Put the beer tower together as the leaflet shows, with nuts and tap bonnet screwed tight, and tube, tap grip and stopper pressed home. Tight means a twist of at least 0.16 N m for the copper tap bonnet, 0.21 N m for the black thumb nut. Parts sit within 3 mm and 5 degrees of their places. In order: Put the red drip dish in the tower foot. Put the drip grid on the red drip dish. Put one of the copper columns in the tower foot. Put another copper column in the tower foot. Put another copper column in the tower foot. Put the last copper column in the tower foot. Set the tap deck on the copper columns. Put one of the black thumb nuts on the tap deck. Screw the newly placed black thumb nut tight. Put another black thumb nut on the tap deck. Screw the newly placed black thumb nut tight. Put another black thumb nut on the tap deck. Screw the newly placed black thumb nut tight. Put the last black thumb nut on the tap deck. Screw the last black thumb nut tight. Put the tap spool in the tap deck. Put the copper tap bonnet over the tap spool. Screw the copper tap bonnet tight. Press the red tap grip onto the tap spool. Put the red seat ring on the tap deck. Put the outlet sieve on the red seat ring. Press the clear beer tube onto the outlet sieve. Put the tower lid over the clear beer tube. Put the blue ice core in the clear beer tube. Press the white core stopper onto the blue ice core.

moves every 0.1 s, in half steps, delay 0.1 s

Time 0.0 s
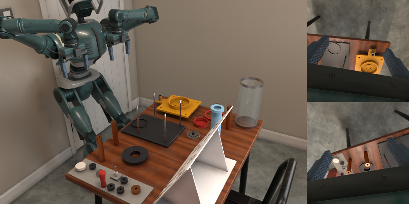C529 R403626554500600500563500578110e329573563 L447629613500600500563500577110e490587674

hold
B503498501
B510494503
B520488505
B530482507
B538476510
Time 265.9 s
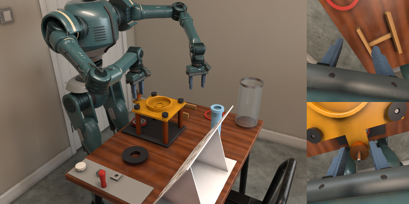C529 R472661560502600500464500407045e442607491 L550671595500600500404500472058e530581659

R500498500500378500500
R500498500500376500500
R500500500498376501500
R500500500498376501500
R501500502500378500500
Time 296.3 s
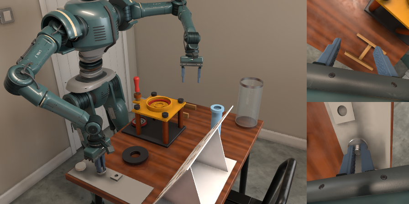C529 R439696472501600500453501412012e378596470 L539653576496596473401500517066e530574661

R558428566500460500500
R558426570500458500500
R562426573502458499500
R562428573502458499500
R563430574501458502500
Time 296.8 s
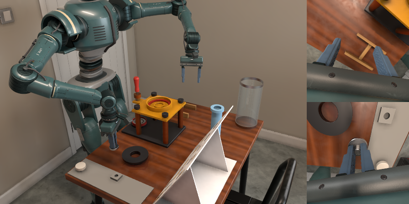C529 R453677490502600500488501401012e386595469 L539653576496596473401500517066e530574661

R564432576500458500500e577500496
R566438579500458500500e588496499
R569444580500458500500
R572452583500458500500
R573458584500458500500
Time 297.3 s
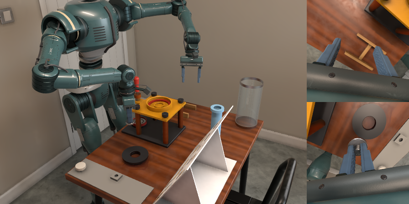C529 R468661508501600500523500403012e404595469 L539653576496596473401500517066e530575661

R575466588500458500500
R576470589502458499500
R576476589502458499500
R574480586500458500500
R563508574500462500500
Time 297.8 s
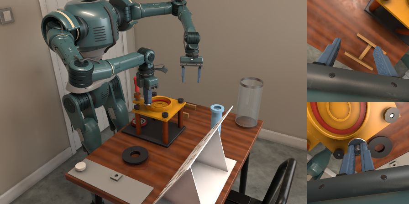C529 R490652533501600500561499421012e438595482 L539653576496596473401500517066e530575661

R548534557502466499500
R526548531502476499500
R511542510501486497500
R500526500499492498500
hold
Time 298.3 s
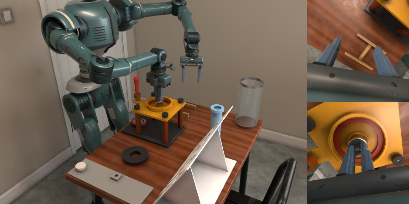C529 R498660544501600500578499437012e445599490 L539653576496596473401500517066e530575661

R500500500500500500500
hold
hold
R499506498
R499512498501500502500
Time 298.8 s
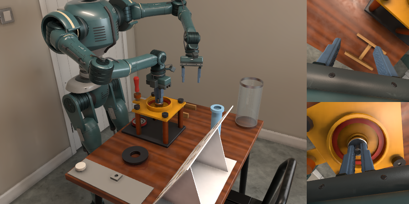C529 R498660544501600500578499438012e445599490 L539653576496596473401500517066e530575661

R501518497
R500520500
R500514500
hold
hold
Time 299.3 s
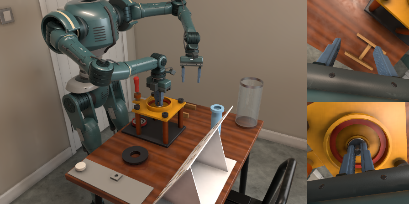C529 R498664543501600500578500438012e445601490 L539653576496596473401500517066e530575661

R500500500500500500517
hold
hold
hold
hold
